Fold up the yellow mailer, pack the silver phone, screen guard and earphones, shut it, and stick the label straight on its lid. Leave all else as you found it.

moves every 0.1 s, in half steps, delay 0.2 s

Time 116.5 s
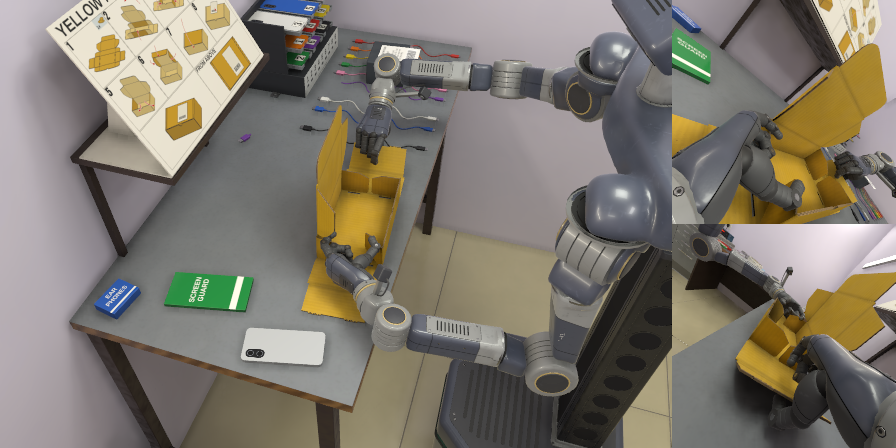C546 R523744538489591459476458413026t516518606i516576607m506543574r491540566l479539560e606709570 L506736469522508597598501478045t518495618i515413620m507457575r490459566l478460559e595750399

R494456477489500503500e499494504
R491458472493500502500e497494503 Li495497499m499500500
R491462466496500501500e496496501
R488466461498500501500e494496498
R487470459e492496498 Li495498499
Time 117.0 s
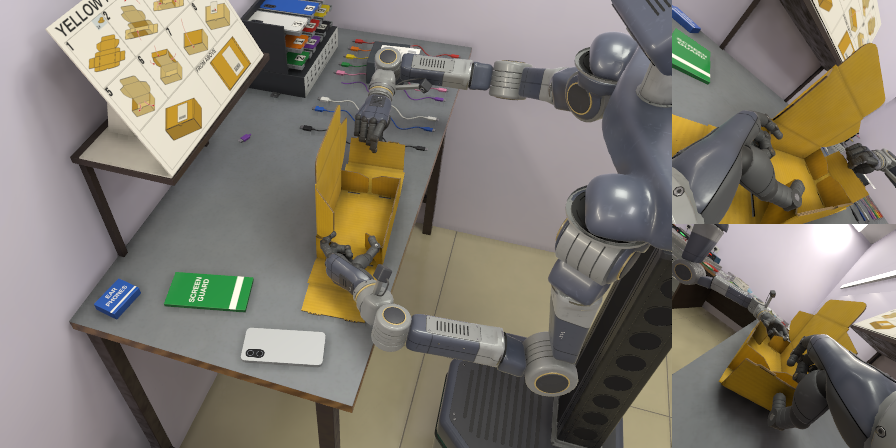C546 R522732532486584447478445419026t516518607i516576607m506543574r491540566l479539560e605709570 L506736469522508597598502478046t518495618i515413620m506456574r490459566l478460559e595750399

R488476457e490498497
R488478455e488498497
R487482452498500499500t500501499e487498496
R485488450e485500494 Lm501500500
R485492450e486504492
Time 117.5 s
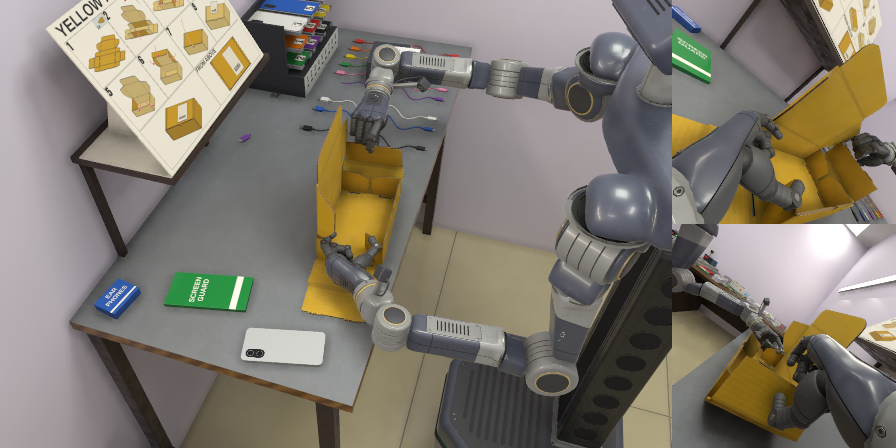C546 R519724521485583446478444420026t516518607i516576607m506543574r491540566l479539560e603707569 L506736468521508597598501478045t519495618i515413620m506456574r490459566l478460559e595750399

R485496450498500501500t501501500e486506490
R487502452496500501500e487508488
R487506452496500501500e487512486
R492504477e494508492
R505496520500500500500t499500500e508498507
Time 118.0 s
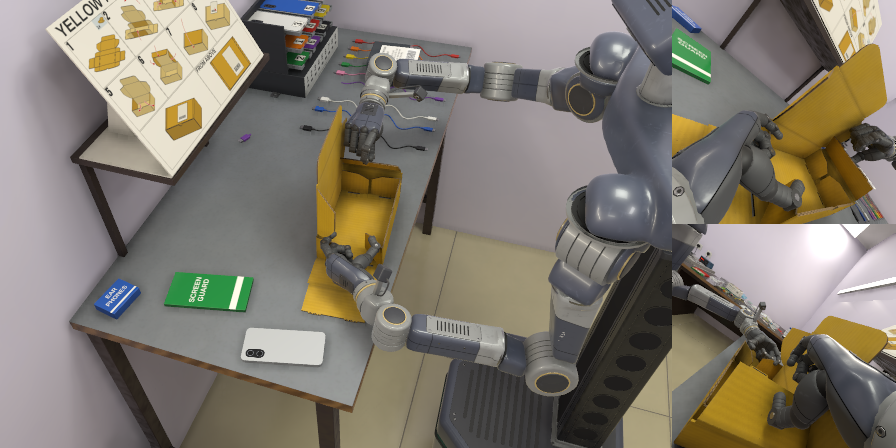C546 R515722508485582444479442421025t517519606i516576607m506543574r491540566l479539560e599708567 L506736469521508597598501478045t518495618i515413620m507456574r490459566l478460559e595750399

R513494556502500501500e518490516 Lm499500500
R519502570504500499500t499499501e522490517
R520510575507500498500e523490515
R519518578507500498500e521490514
R520522583507500498500t500499500e519488514
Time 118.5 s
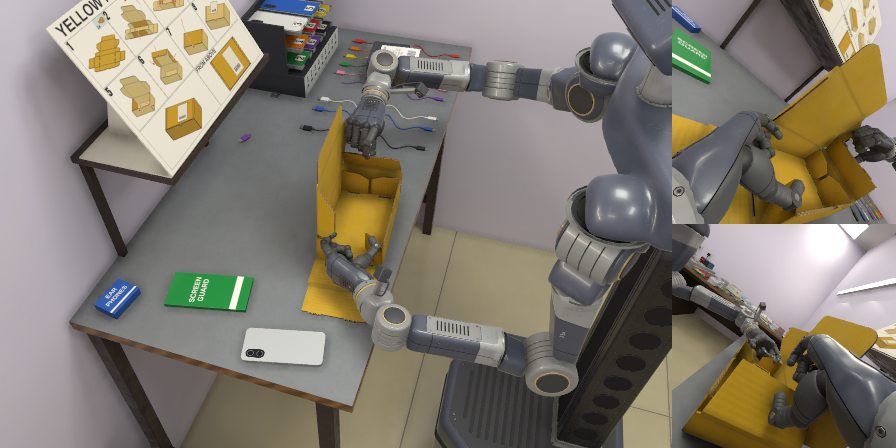C546 R517721515485582445479443421025t516520606i516576607m506543574r491540566l479539560e601707569 L506736469521508597598501478045t518495618i515413620m506456574r490459566l478460559e595750399

R522524588509500496500e515486513
R524524590509500496500e511484512
R522526588507500498500e507484510 Lt478505497
R523532586507498498500e500486506
R522540583507498498500e493488502
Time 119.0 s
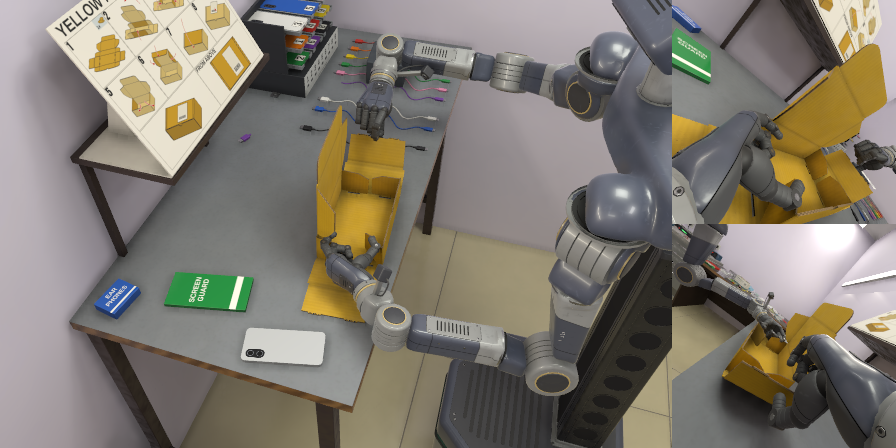C546 R524727539486586451477449417026t516518607i516576607m506543574r491540566l479539560e606704572 L506736468522508597598501478045t518495618i515413620m506457574r490459566l478460559e595750399

R516536565e492490500
R506520529502500499500
R499506504
Li495497500
hold
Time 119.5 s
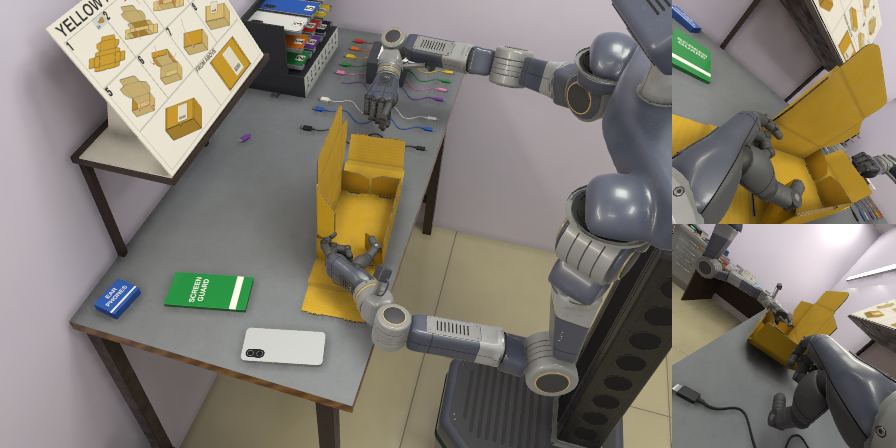C546 R529736558487588454477452415026t516518606i516576607m506543574r491540566l479539560e605702573 L506736469522508597598501478045t518495618i515413620m506457574r490459566l478460559e595750399

Rt500500501i500500502
Rt501497507i500506509m500501509 Li495498499
Rt501487515i501517516m499510530
Rt500477516i503525514m499538547
Rt497475509i507522507m500553540
Rt501482502i503511501m501550520
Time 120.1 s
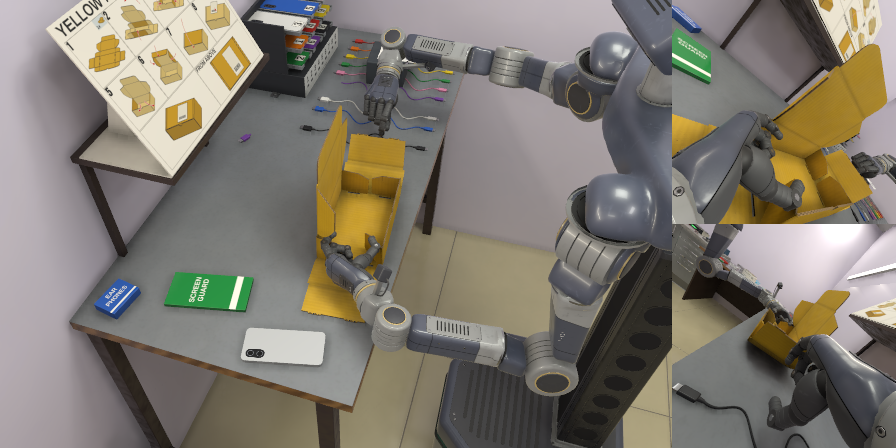C546 R529736558488588454477453415042t517510618i516588621m505547595r491540566l479539560e605702573 L506736468521508597598501478045t518495618i515413621m506457574r490459566l478460559e595750399

Rt499492499i505504499m501530503 Li495498498
Rt500497499m501514499
Li495497498
Ri501501500
hold
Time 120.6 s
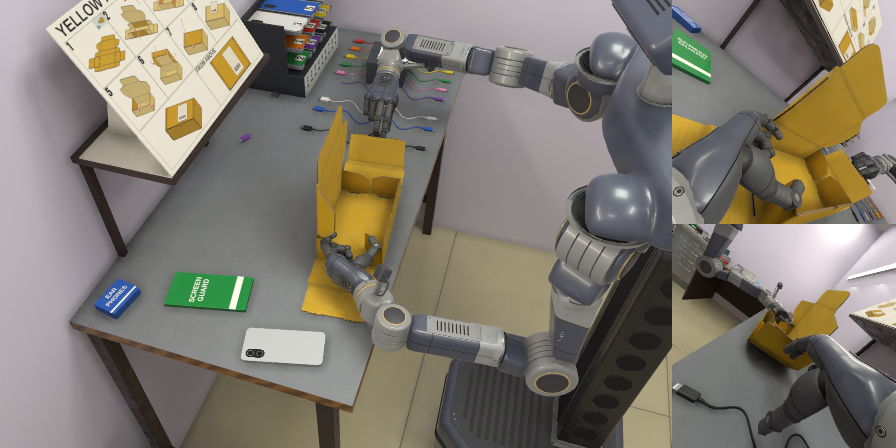C546 R529736558488588454477453415096t516489623i524605624m506605625r491540566l479539560e605702573 L506736468521508597598501478045t518495618i515414620m506457574r490459566l478460559e595750399

hold
Li495496500
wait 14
Li495497498
hold
hold
Li495497499
hold
hold
hold
R496502484t499508501i500494501m500496500 L498526499t477506498i494495502
R494504471498500501500t499517501i500484501m500488500 Lt477511500i494493504
R493506467t500517501i500485501m500487500 L498526499i494493504
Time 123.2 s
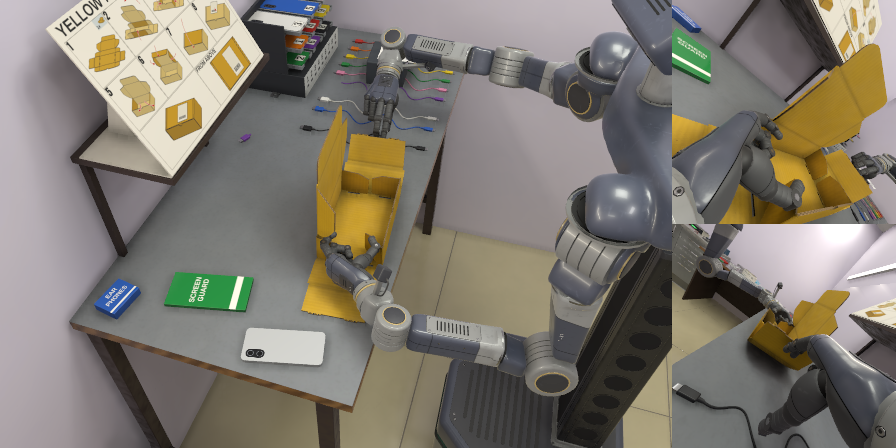C546 R529736558488588454477453415096t516488623i524606624m506606625r491540566l479539560e605702573 L506736469522508597598501478045t518495618i515414619m506457574r490459566l478460559e595750399

R493506467498500501500t500514500i500488500m500487500 L496526499t477509499i495494502
R493502467t500512500i500488500m500488500 Lt477506497
R493500467498500499500t500508500i500489500m500488500 L499526498t477504497i496499499
R491494466498500499500t500506500i500495500m500494500e502504499
R492490464i500497500m500495500e502500501 Lt490496501i499501500
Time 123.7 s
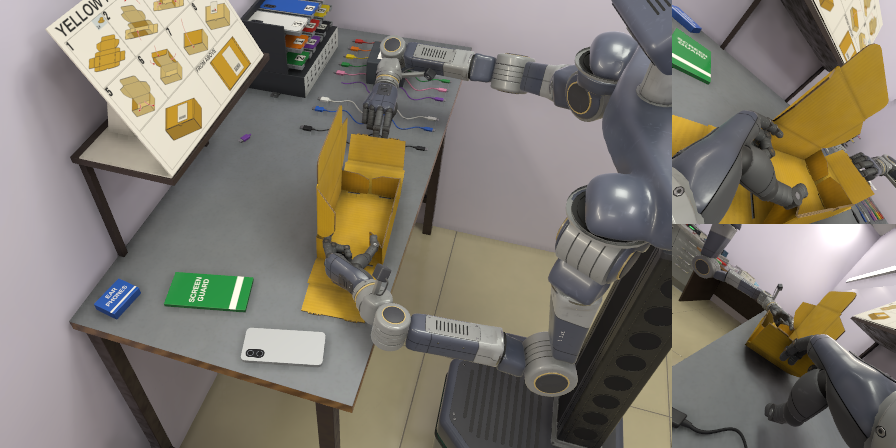C546 R527737550487587453478451416063t515509624i524586625m506589625r491540566l479539560e607706572 L506736469521508597598501479053t519500621i514407626m506457574r490459566l478460559e595750399

R491486466m500499500e502500501 Lt494490502i500506501m501500497r500500497l501500498
R491484466t501508500i499495500m500496500r500500498l500500498 Lt495491501i500505500
R491482466t501515498i499492499m500494499r500500497l501500497 Lt494492501i498505500m500500497r500500497l500500497
R491482466t500499500i500501500m500499500r500500501l501500500 Lt493491500i497508500m500500497r500500497
R491484466i500503500l500500501 Lm500500497r500500497l500500498
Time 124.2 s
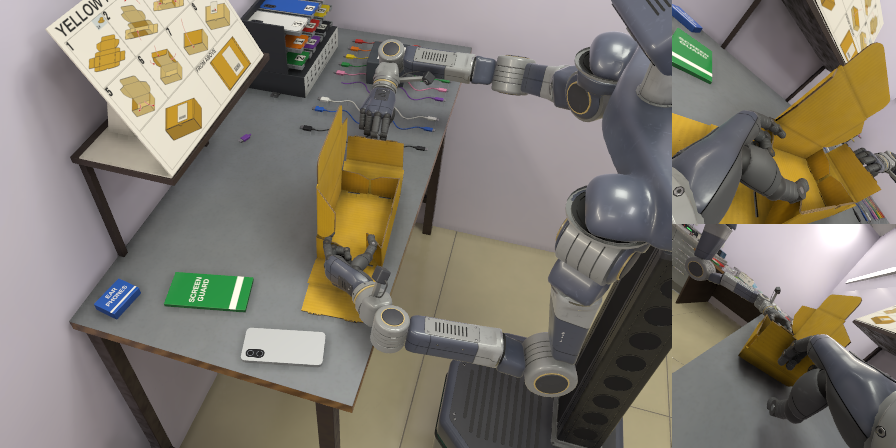C546 R525734541487587452478450416048t515516624i524578625m506580625r491540565l478539560e607706572 L506737468522508597598501478044t523493623i519412626m506456572r490459564l479460558e595750399

R491484466 Lt492496500i496505500m500500497r500500497l501499498
R491486466498500501500i500501500m500503501 Lt492500500i496502500m500500497r500500497l501499498
R492490464e496500499 Lm500500497l501499498
R492496464496500501500 Lt492502500i496501500m500500497r500499497l500500498
R492500464496500501500 Ll500500498
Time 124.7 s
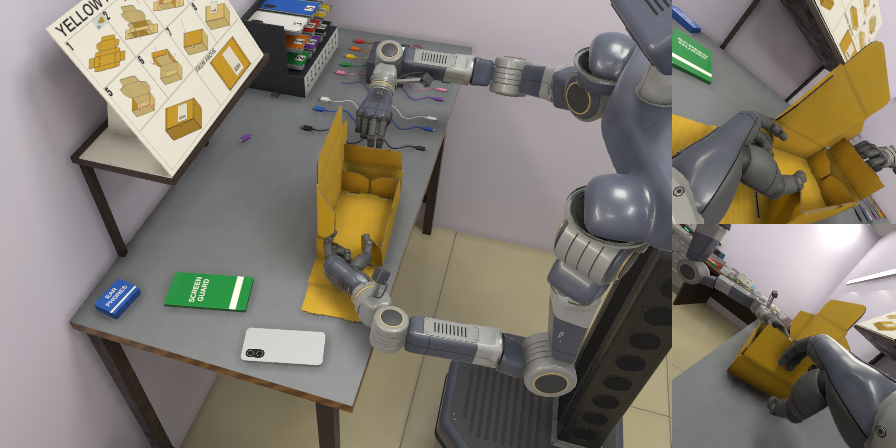C546 R523730532487586451478450416047t515516624i523578625m506578625r491540566l479539559e606707571 L505737468522508597598502478034t524485624i519416626m506456568r490459560l479460554e595750399

R490502462496500501500 Lm500499498l500499498
R490502462496500501500i500502500 Lr499499499l500499499
R492506464 Lt492500500i496503500
R491510466 Lm500499499r499499499
R491514468e492504493 Lr500499499
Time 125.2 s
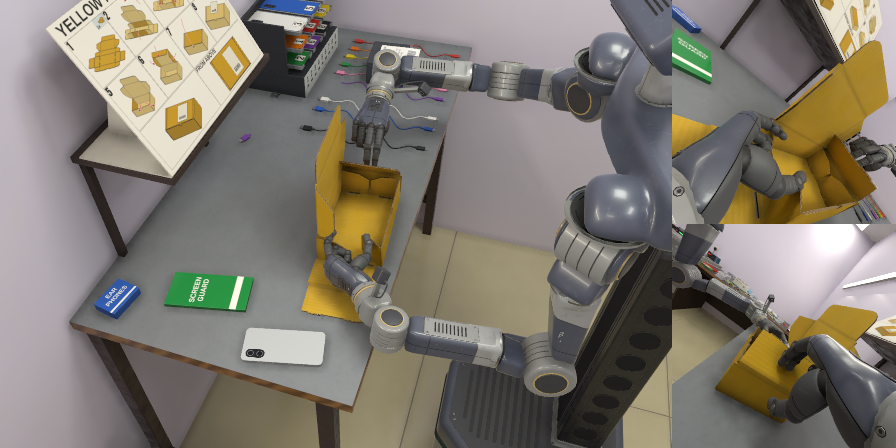C546 R520729522486584448478446419048t515515624i523578625m506579625r491540566l478539559e604709569 L505737468522508597598502478035t524485623i519415627m506456564r490458557l479459551e595750399

R492516469e493502496 Lt493499500i497505499
R495514476513500498500 Lt493498499i497506499
R497510482527500493500
R496508484532500491500 Lt492499500i496502500l500500499
R496510486532500491500 Lt492501500i496500500
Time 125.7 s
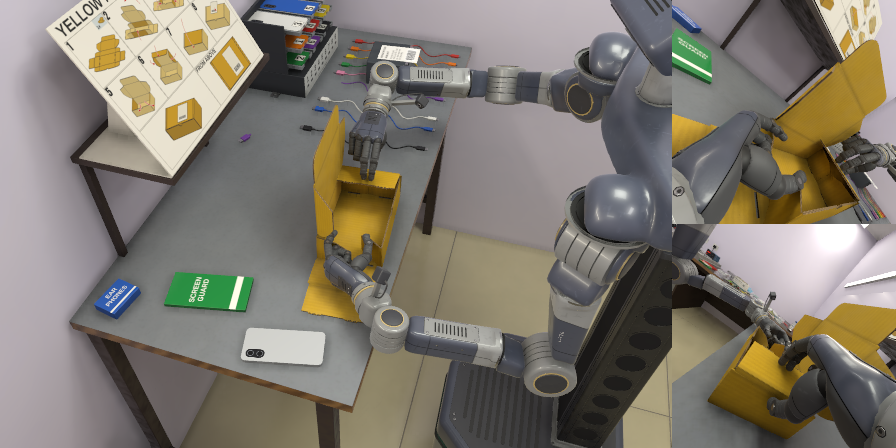C546 R518732515487586451478449417049t515514624i523579625m506579625r491540566l478539559e602710568 L505737468522508597598502478034t524485623i519418626m506455563r490457556l478458551e595750399

R497514489534500491500 Li496499500
R497516489533500493500e476456505 Lt492502500
R497518489531500492500t500507500i500498500m500497500r499500499
R498520491529500492500t501510499i500496500m500495499r500500497l501500497 Ll500500501
R498524491525500493500 Lt492503500
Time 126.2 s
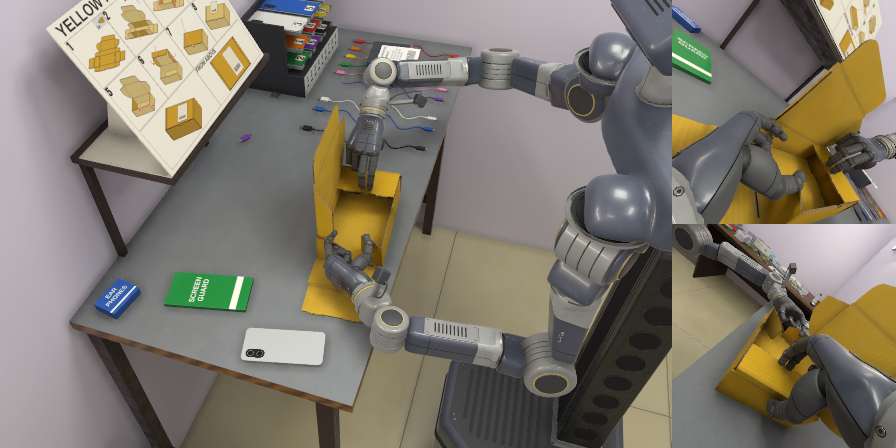C546 R518735513494598479475478406052t515513624i523579625m506580625r491540566l478539559e597699570 L506737468522508597598502478034t524485623i519417627m506455563r490457556l478458551e595750399

R498526493521500494500r500500497 Lr500500501
R500518494514500496500t500505500m500499500r500500497l500500498
Rt500503500i500501500m500501501l500500498
Rt500502500r500501498l500501498
Rt500502500i500502500m500502500l500501500
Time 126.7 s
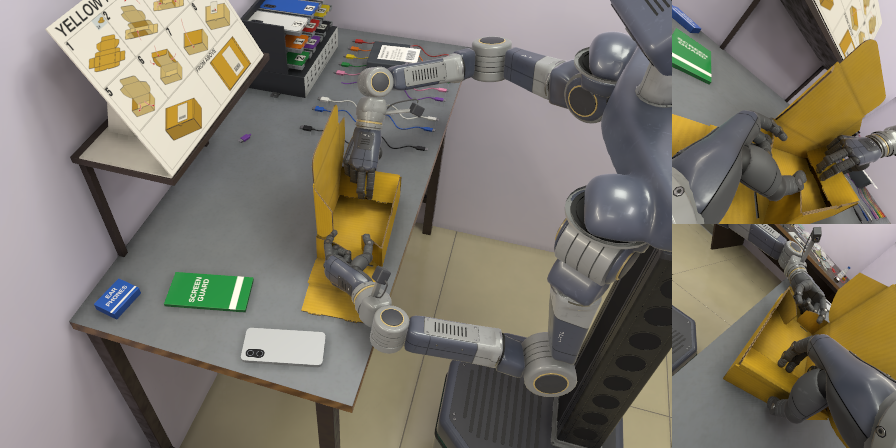C546 R517741513500600500474500403044t515516624i523575625m506575624r490540562l479539556e591693569 L505737468522508597598502478035t524485623i519416627m506455563r490457556l478458551e595750399

Rt500502500m500501500r499501501l500500501
Rt500504500i500499500m500499500l500500502
R500502500t501516498i500493499m500494499
R499502502502500499500t501518497m500493498r500500499l501500500
R499502502504500499500t502520497i499492499m500492498l501500499 Li496500500m500501501l501500500
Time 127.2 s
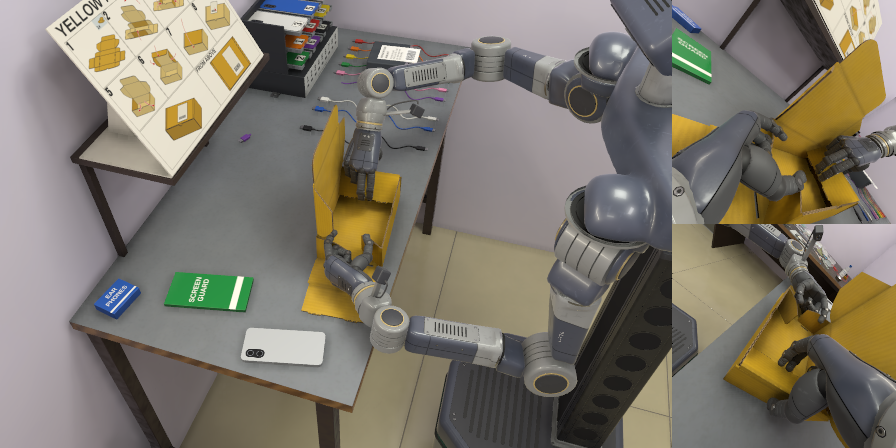C546 R517741512500600500474500403047t515515624i523577625m506577625r490541562l479540556e591693569 L506737468522508597598502478035t524485623i519416627m506455563r490457557l478458551e595750399

R500500500504500499500t502519497i499492499m500489497r500501498l500500498
Rt501519497i499491499m499488497
R501500498502500499500t501519496i499490498m499487496 Lt492501500
R500500500504500499500t502520496m499487496r500500499 Lt493499500i497504499
Rt502521495i499491498m500487495l501501499 Lm500499499r500500499
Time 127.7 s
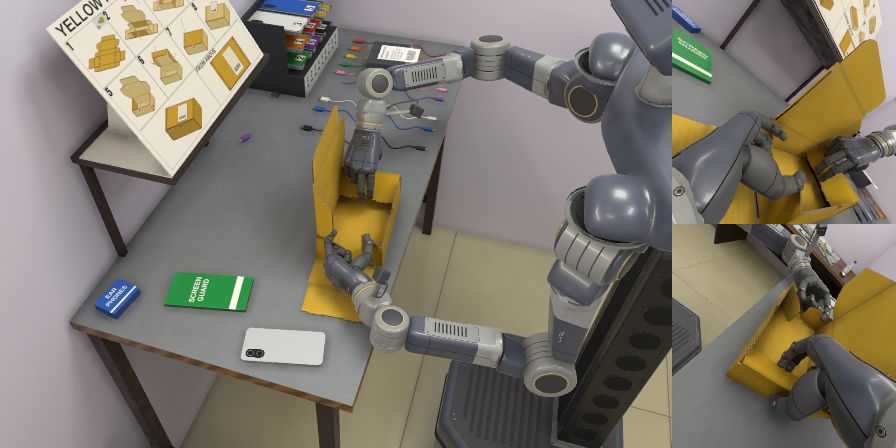C546 R518742513501600503474504403039t515520624i523574625m506576626r490541560l478540555e590692569 L505737468522508597598502478035t524486623i519416627m506456564r490457557l478458552e595750399

R500498500502500501500 Li497504499
R500500500502500501500t502522494i499490498m500486494r500501499 Li496502500
R500500500502500501500 Lt492501500i496500500
R500498500502500501500t502523494i499489498m499485494r500501499l500500499 Li496499500
R500498500504500499500 Lt492502501
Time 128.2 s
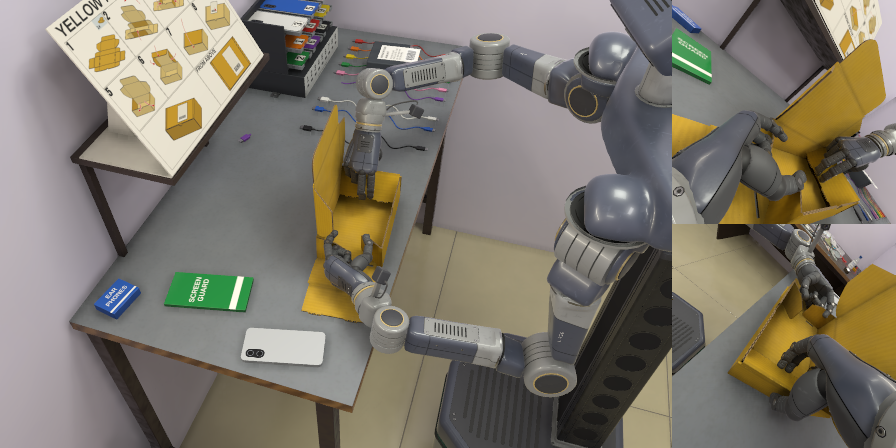C546 R518742514502600507474507404036t515523623i523572625m506575626r490542559l479541553e589691569 L505737468522508597598502478034t524485623i519418626m506455563r490457556l478458551e595750399

R499498502t503523493i499488497m499483493r500500499
R499500502502500501500t503523493i499487497m500482493r500500499e499490502
R501500502502500501500
R501498502502500501500t503522493i499487497m500483492r500500499l500501499
R501498502502500499500 Lm500501501
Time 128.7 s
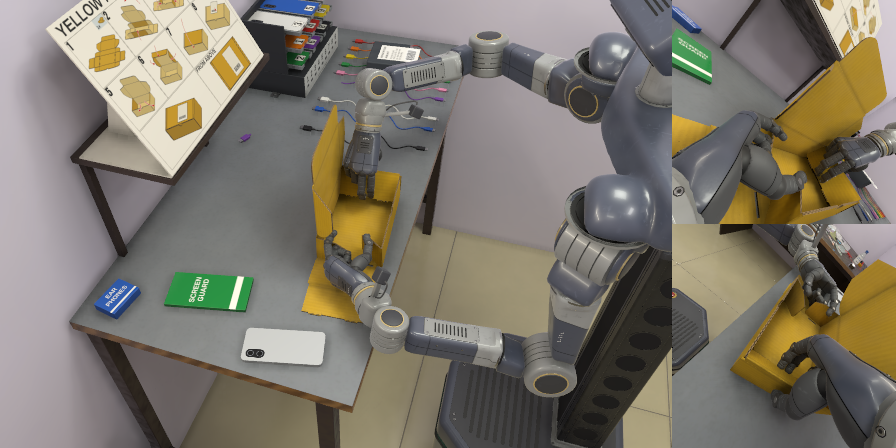C546 R518742515503599511475511404029t515527622i523570624m506573626r490542558l478541553e589689568 L505737468522508597598502478036t524486624i519416626m506455563r490457556l478458551e595750399

R501500502504500499500t502522493i499486496m499482491r500501499
R501500502
R501500502502500501500
R501500504502500501500
R501500504504500499500t503521493i499485497m499481491r500500499l500500499
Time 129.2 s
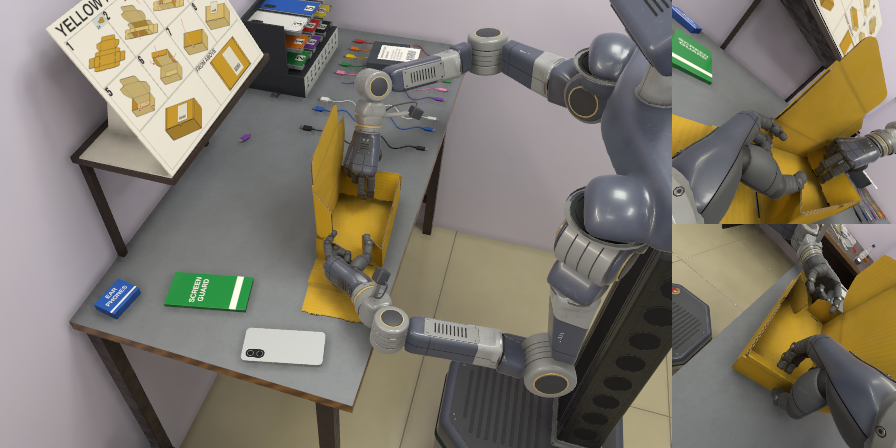C546 R518742515504599514475515404027t515530622i523570624m506573626r490543557l478542552e588687568 L505737468522508597598502478035t524486624i519416626m506456564r490457556l478458551e595750399

R502500507502500501500
R502498509493500502500
R502498509486500504500
R501498511482500505500
R503496511481502507500
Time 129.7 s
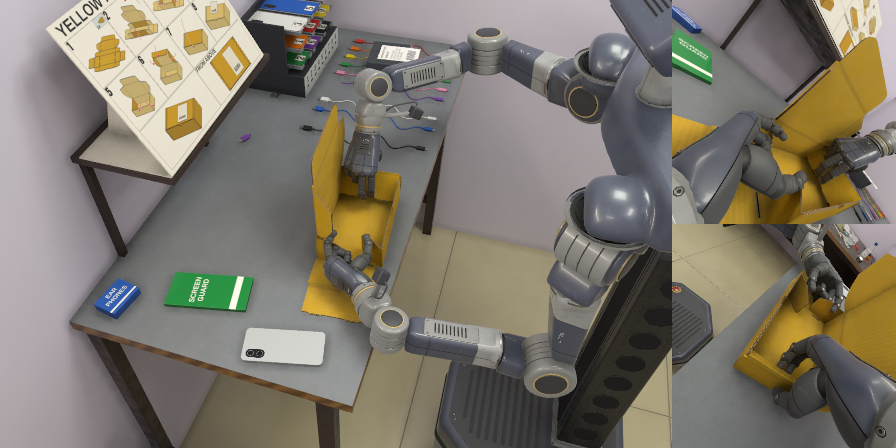C546 R518743516504599514475515404026t515531622i523571625m506573626r490543556l478542551e588688568 L505737468522508597598502478035t524486624i519416626m506456564r490457556l478458551e595750399

R504494509479502506500t503525491i498480494m500478490
R504498509480500505500t502525491m500482493
R503498511480500505500t502526490m500483494
R503498511482502505500t503528489i498484495m500483494
R503498511482502505500t503529488i498484495m500483493e520520504
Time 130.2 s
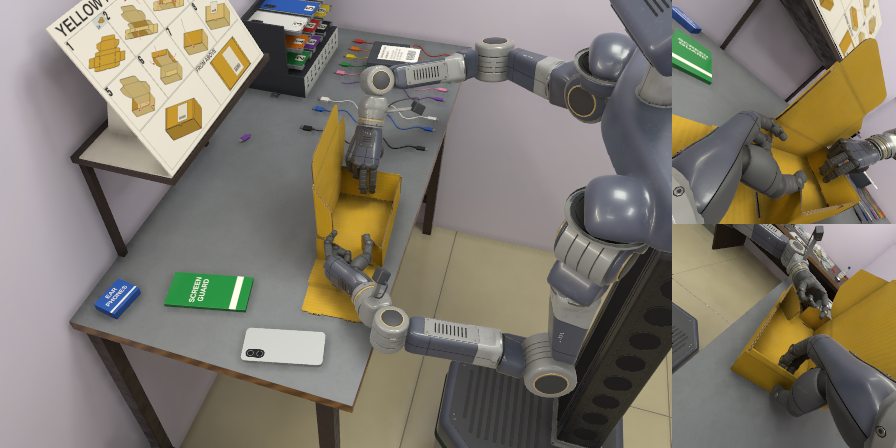C546 R519742516499600497475497403017t515532623i523564624m506564623r490543556l478542551e594695570 L505737468522508597598502478034t524485624i519416627m506456564r490457556l478458551e595750399

R503498511482502505500i498483494m499482492e516518503
hold
R502498509496500501500
Rt503530487i497483494
R500498506498502499500
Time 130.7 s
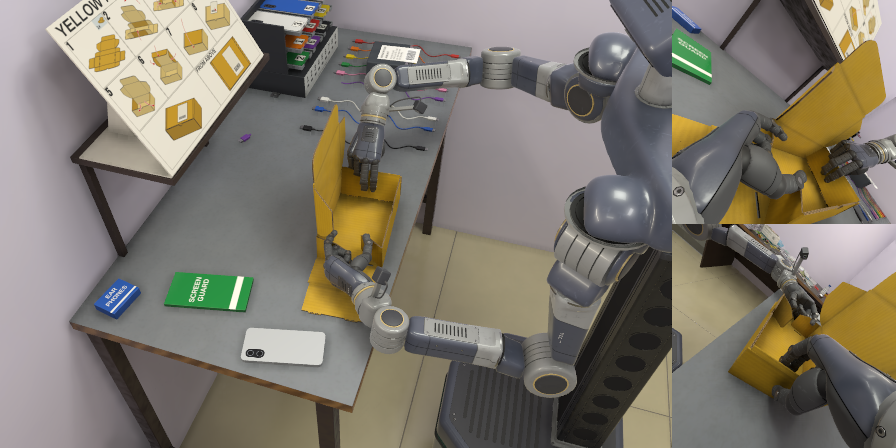C546 R519742517495598483475482405015t515533623i524563624m505562624r490544556l478542551e598700571 L505737468522508597598502478034t524485624i519417627m506456564r490457556l478458551e595750399

R500498506501502498500t502523491i498487496m501487494
R499498502512502495500t500508498i500496499m500496499
R498500499525502493500t500499500i500501500m500501500
R499502498529502492500t500498500i500502500m499502500
R499504496531502492500t500497499i500502499m499502499r500501500
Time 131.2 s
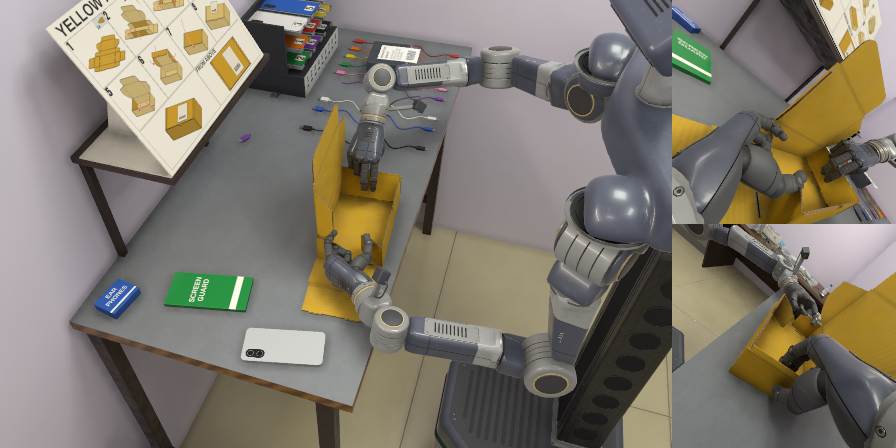C546 R519742517496599486475485404015t515532624i524563625m506563624r490543556l478542551e597699571 L506737468522508597598502478034t524485624i519417627m506456564r490457556l478458551e595750399

R499506496532500491500t500498500e464454489
R499510496532500491500
R499512496532500491500m500499500
R499512496534500491500
R501514496534500491500t500499500i499502501m502502501r500496510l501497509
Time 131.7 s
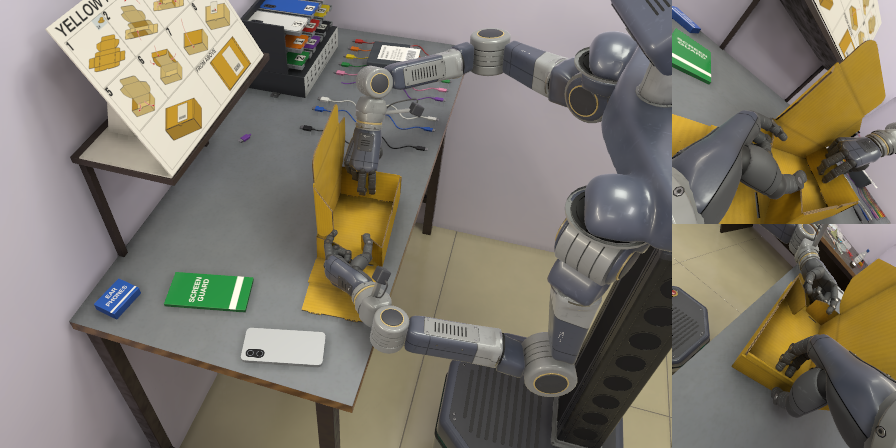C546 R518742516504599514475514404023t515529623i524567624m504567624r490544556l478542551e589687569 L506737468522508597598502478034t524485624i519416627m506455564r490457556l478458551e595750399

R501516498529500492500t500504500i499501501m502500501r500496509l501497508e464472473
R501512502518500495500t501507499i499499500m502499500r500498505l501499505e478478483
R501508502m500497500r500501498l500501499e492492493
Rt500508498i500497499m500496499r500500497l501500497
Rt500508498i500496499m500495499r500500497l500500498
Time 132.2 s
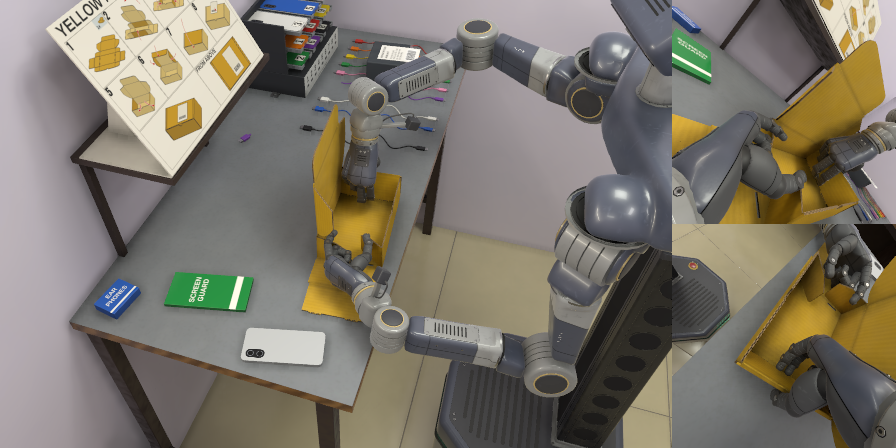C546 R518744516510592538476539411027t515527624i524569625m506570625r490540564l479539558e580679563 L506737468522508597598502478034t524485624i519416627m506455564r490457556l478458551e595750399

Rt501509498m500494499r500500497l500501498
Rt501510498i499495499l500501498
Rt501511498m500493498r499501499
R501506502t501512497i499494499
Rt501513497m500492498l500500501
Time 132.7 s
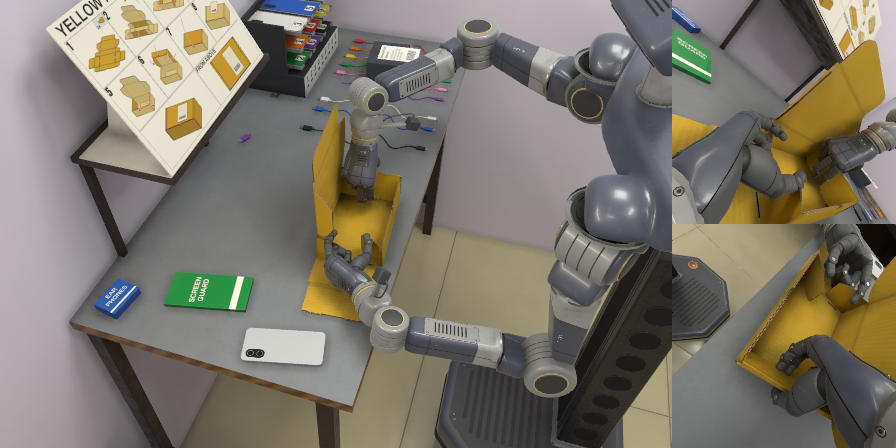C546 R518744516510592538476539411025t515529624i524568625m506570625r490541559l478540554e580679563 L506737468522508597598502478034t524485624i519416627m506455564r490457556l478458551e595750399

R501508502i499493498m499491497
Rt501514496i499492498m499490497
hold
R501506502t502516495i499492498m500490496l501500500
R501506502
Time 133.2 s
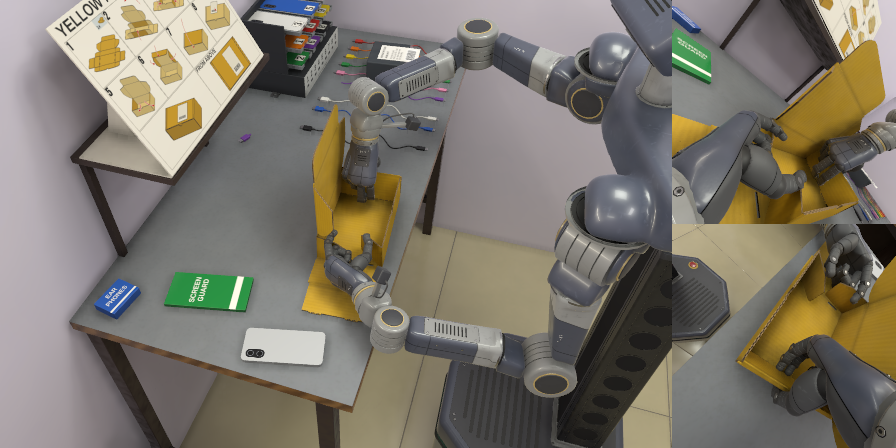C546 R518744516510592538477539411023t515531623i524567625m506570625r490542560l478540554e580679563 L506737468522508597598502478034t524485624i519416627m506455564r490457556l478458551e595750399

R501508502t502517495i499491498m500488496l501500499
R503506503
R503506505496500501500t502519494i499490497m499487496r500500499
R503504505489500501500
R503504505493500502500t502520493i499488497m499486495
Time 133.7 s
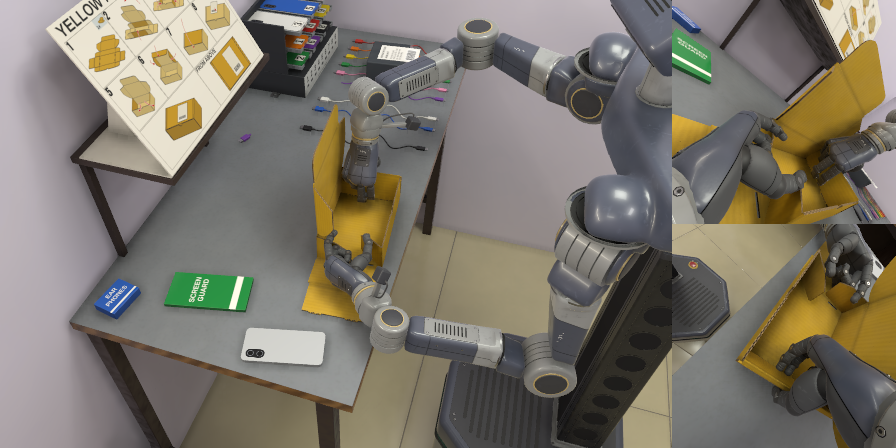C546 R518744517509592537476539411021t515532623i524567625m506569625r490542559l479540554e580680563 L506737468522508597598502478034t524485624i519416627m506455564r490457556l478458551e595750399

Rt502521493m500486495r500501499l500501499
R501504502t503522492i498487497m500485494
Rt503523491i498487496m500485494r500501499
R501504502501502498500t503525490i498486495m500484493l500500499
R501508502496502499500
